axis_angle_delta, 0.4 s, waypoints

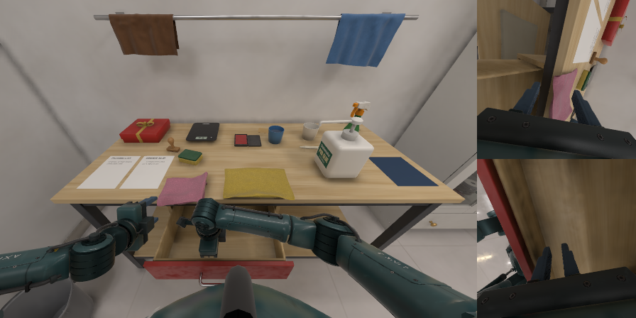R 354 83 654, 3 1 -100, 100 1 3, 20. L 414 271 779, 84 0 -54, 54 -1 84, 59. Base. Head 0 38. Camera 116 0 1217, 79 0 -62, 0 -100 0

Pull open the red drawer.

right position: -0.2 0.0 -0.9; rotation: 0.61 -0.77 -0.19 0.2
left gripper: 5.9
base: 0.0 0.0 0.0
